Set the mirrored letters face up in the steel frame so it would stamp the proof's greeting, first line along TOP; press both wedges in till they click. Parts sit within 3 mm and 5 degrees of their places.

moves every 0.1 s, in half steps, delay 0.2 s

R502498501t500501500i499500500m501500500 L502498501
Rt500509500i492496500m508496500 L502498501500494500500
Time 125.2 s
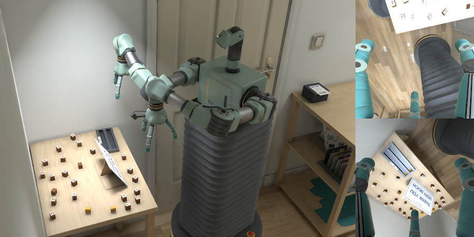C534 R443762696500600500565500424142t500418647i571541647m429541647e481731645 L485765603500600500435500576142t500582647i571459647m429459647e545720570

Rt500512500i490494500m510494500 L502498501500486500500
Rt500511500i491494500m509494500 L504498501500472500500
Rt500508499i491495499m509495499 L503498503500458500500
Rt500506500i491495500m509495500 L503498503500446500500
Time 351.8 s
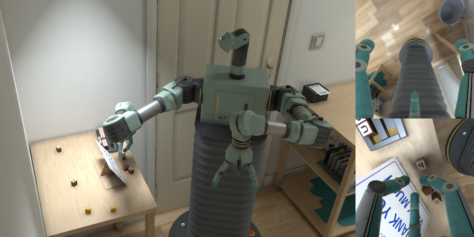C534 R441823652488599502585511448026t500481647i516509647m477513646e448743586 L558752529500600500407500462142t500582647i571459647m429459647e626709543

R505498495500574498500
R506498493500598498500t500495500e530492468
R507496489500616498500e532488468
R507496489500622498500e525480473
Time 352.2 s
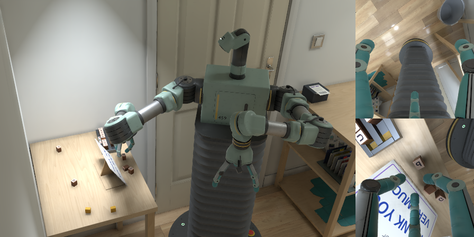C534 R441823652489599504572511431040t500472647i524514647m475514646e450743584 L559752528500600500407500462142t500582647i571459647m429459647e626709543

R506496491501626496500e519484480
R506498491501626496500e508478490
R506498491498628498500
R506498491498628498500
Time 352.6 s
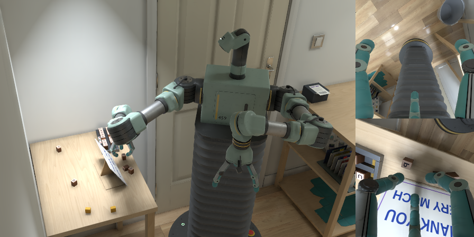C534 R442823649496599510509510401044t500470647i526515647m474515647e454740580 L559752528500600500407500462142t500582647i571459647m429459647e626709543

R506496493498628498500
R506496493498626498500
R508498494498626500500e487494513
R508498492496626499500e485494513
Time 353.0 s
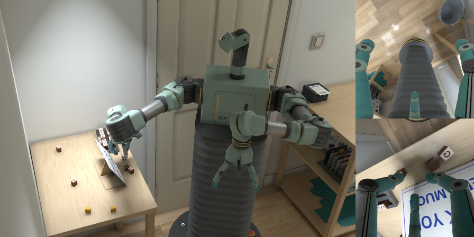C534 R443823648506599509437510423044t500470647i526515647m474515647e453737580 L559752529500600500407500462142t500582647i571459647m429459647e626709544

R508498492496628501500e484494515
R508498494496628501500e484496515
R508496492498626502500e492498508
R508496492498626502500e494500507
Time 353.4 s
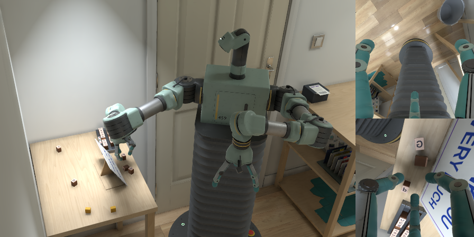C534 R444824646510599501401510489044t500470647i526515647m474515647e449736583 L559752528500600500407500462142t500582647i571459647m429459647e626709543

R510498492498626502500
R510498492497626503500
R510498492497626503500
R508498492499626504500e516508483
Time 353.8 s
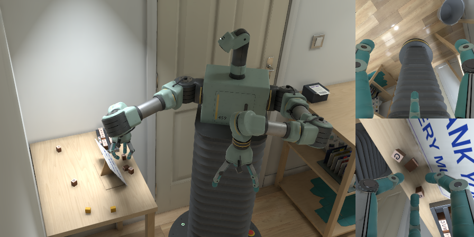C534 R445823644506600493422509562044t500470647i526515647m474515647e447736585 L559752529500600500407500462142t500582647i571459647m429459647e626709543

R508506492500626502500
R508520490500622502500
R508532492500604502500
R508536494500578502500e516514485
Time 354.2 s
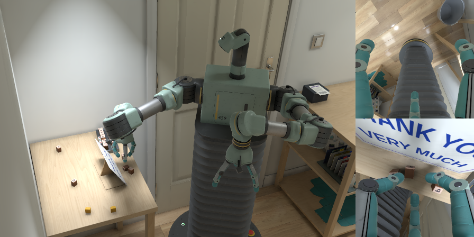C534 R446824642497600490488509599044t500470647i526515647m474515647e449738584 L559752528500600500407500462142t500582647i571459647m429459647e626709543

R504526499502546502500e500492500
R504512501
R502502502500504500500
hold
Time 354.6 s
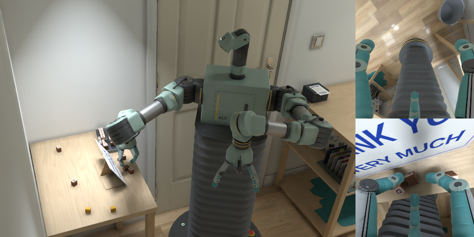C534 R447830640492599494539509591044t500470647i526515647m474515647e451741582 L559752528500600500407500462142t500582647i571459647m429459647e626709544

R502496500
hold
hold
R502506500500498500500
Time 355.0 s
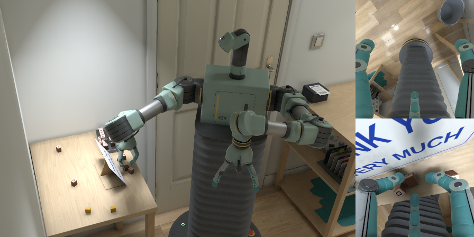C534 R447830640492599494541509591044t500470647i526515647m474515647e451740583 L559752529500600500407500462142t500582647i571459647m429459647e626709544

R502514500500496500500
R502524500500494500500
R502526502
R502524502
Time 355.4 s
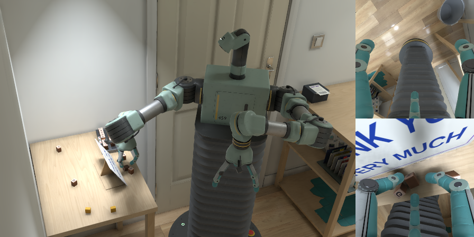C534 R447832640492599494540509591044t500470647i526515647m474515647e451741582 L559752528500600500407500462142t500582647i571459647m429459647e626709544

R502520502
hold
hold
hold
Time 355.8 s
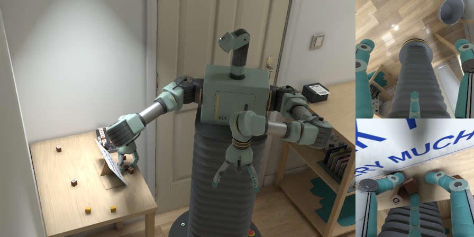C534 R447836640492599494539509592044t500470647i526515647m474515647e452746583 L559752528500600500407500462142t500582647i571459647m429459647e626709544

R502498500
hold
Rt500507500m506496500
Rm509495500
Rm510494500
Rm504498500
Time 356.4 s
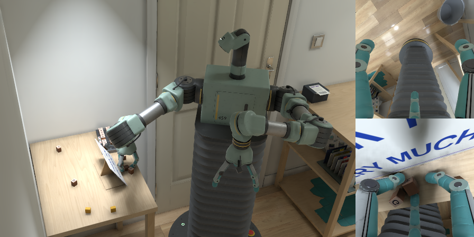C534 R447837640492599494539509592040t500473647i526515647m476514647e452746582 L559752528500600500407500462142t500582647i571459647m429459647e626709544

Rt500503499m502498499
Rt500505498
Rt500507498m500497498
Rt500507498m500496497
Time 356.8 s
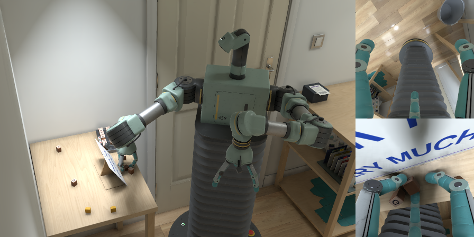C534 R447837640492599494539509592035t500476647i526515647m481512647e452746582 L559752528500600500407500462142t500582647i571459647m429459647e626709544

Rt500507498m501495497
Rt500505498m502493497
hold
hold
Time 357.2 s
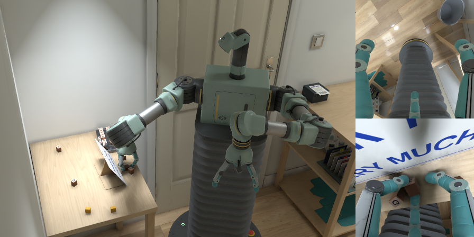C534 R447837640492599494539509592035t500479646i526515647m478513646e452746582 L559752528500600500407500462142t500582647i571459647m429459647e626709544

R503474503
R501448506
R492418525500496502500
R481404549500492502500
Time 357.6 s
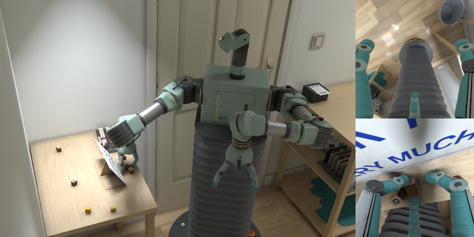C534 R447835640492599494538509592035t500479646i526515647m477512646e452746582 L559752528500600500407500462142t500582647i571459647m429459647e626709544

R461394582499484504500
R440396605497478503500
R422418612497474503500
R409446603497472503500e443462600
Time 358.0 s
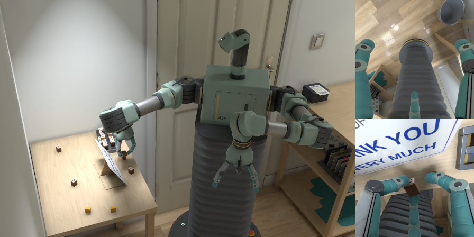C534 R442819649491599493533510594035t500479646i526515647m476511646e445733588 L559752528500600501407500462142t500582647i571459647m429459647e626709544

R396472581497472505500
R386488563497472505500
R374498541497472505500
R369512526497474505500
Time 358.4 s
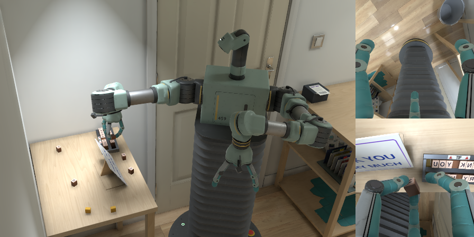C534 R425810666490599489516513598035t500479646i526515647m476511646e433725607 L559752529500600500407500462142t500582647i571459647m429459647e626710544

R384540513497474503500
R411570503497474503500
R451590499499472504500
R480594500499474504500e489530541 Le497500497
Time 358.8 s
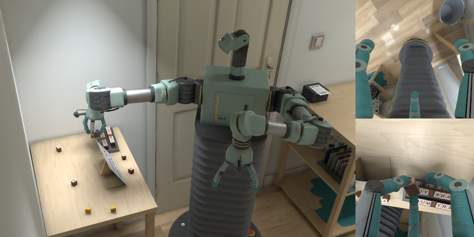C534 R403814670491599485499515599035t500479646i526515647m476511646e429728617 L559752528500600500407500462142t500582647i571459647m429459647e626710544

R498578500500478502500
R502558500500486502500
R502548500502492502500
R504542501
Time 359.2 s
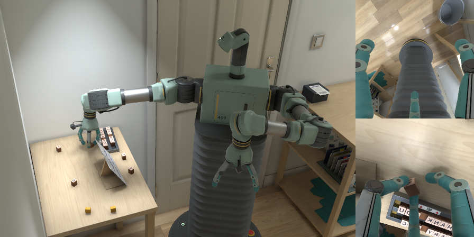C534 R398830670493598483484515598035t500479646i526515647m476511646e426734625 L559752528500600500407500462142t500582647i571459647m429459647e626709543

R502528500
R502512500500500500500
R502500502
hold
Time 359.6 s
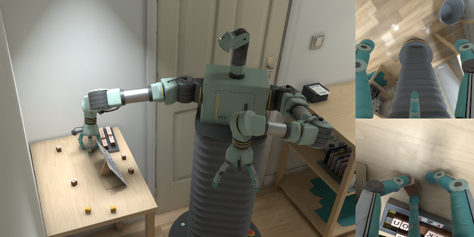C534 R398837670492598484482515597035t500479646i526515647m476511646e426737629 L559752528500600500407500462142t500582647i571459647m429459647e626710543

hold
Rt500487500m494503500
Rt500484499m491505500
Rt500484498m489507500
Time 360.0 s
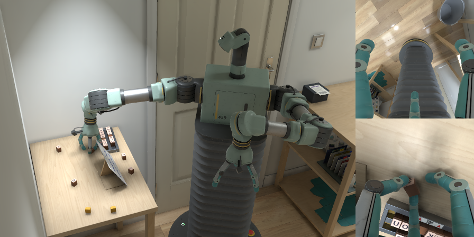C534 R398837670492598484482515597035t500479646i526515647m476511646e426737629 L559752528500600500407500462142t500582647i571459647m429459647e626710543

Rt500496500m493505501
Rt500505501m497503502
Rt500508501m501501502
Rm504499503
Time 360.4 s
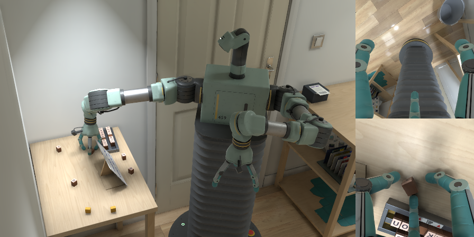C534 R398837670492598484482515597050t500464645i526515647m470515645e426737629 L559752528500600500407500462142t500582647i571459647m429459647e626710543

R502500500t500503500m507498502
Rm509497502
Rm509497500
Rm505498498
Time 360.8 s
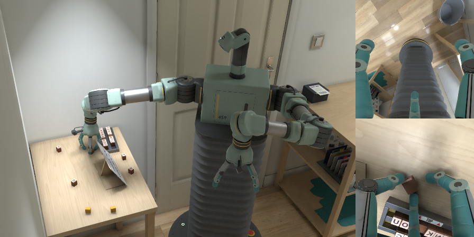C534 R399837670493598484482514597043t500471646i526515647m474513647e426737629 L559752529500600500407500462142t500582647i571459647m429459647e626710543

Rm499500497
Rm491503497
Rm490503498
R503492503m494503501
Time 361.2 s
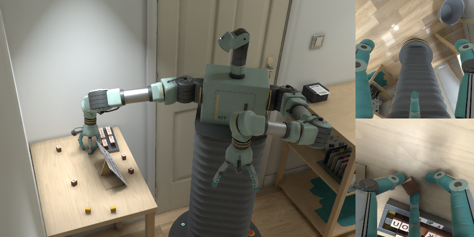C534 R398837670492598484482515597038t500471646i526515647m479511645e426737629 L558752528500600500407500462142t500582647i571459647m429459647e626710543

R503476503t500499500m499502502
R502456500502498498500t500499501
R501430496520486484500m502501502
R500416492537474471500m502501501
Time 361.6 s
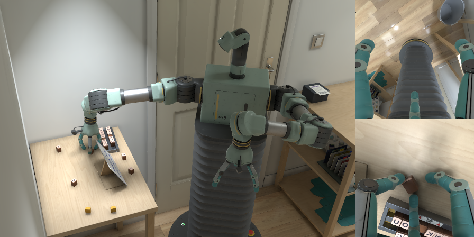C534 R398835670492598484482515597044t500471646i526515647m472514646e426736629 L559752529500600500407500462142t500582647i571459647m429459647e626710543

R499434487549466464500
R501468488553466467500e540570411
R500496490552466469500e555622418
R502508490556464468500e570666434
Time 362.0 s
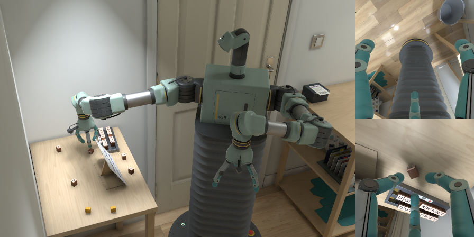C534 R399823669509599505468498595044t500470647i526515647m474515647e429736615 L559752528500600500407500462142t500582647i571459647m429459647e626710543

R504514491561462465500e579678460
R507524489565460465500e587680489
R507534489564460469500e588674520
R508532492548470480500e567628529
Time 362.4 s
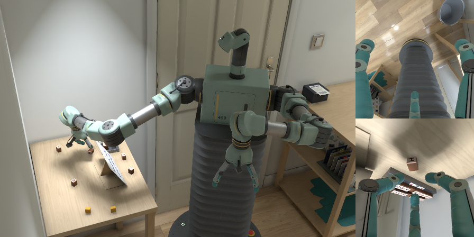C534 R399824668523587543445475580044t500470647i526515647m474515647e440760603 L559752528500600500407500462142t500582647i571459647m429459647e626710543

R507520497525484489500e536568524
hold
hold
hold
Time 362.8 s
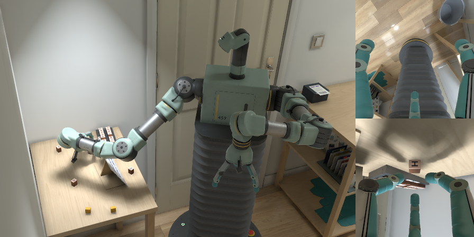C534 R400829667524569568430464561044t500470647i526515647m474515647e453784606 L559752528500600500407500462142t500582647i571459647m429459647e626710543

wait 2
R503504503t500502499i498499499m501499499
R503512505t500508498i491495497m509495497e505516513
R503522503t500503500i497499500m503498500e509528525
R502526502t500507498i492495497m508495497e510530531
